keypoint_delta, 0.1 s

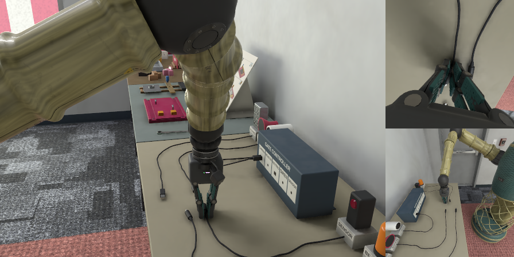R 28 538 796, 0 100 0, -100 0 -8, 11. Base. Camera 557, 0 37 93, 100 1 0

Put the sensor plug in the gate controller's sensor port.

R498485498495500503517501506
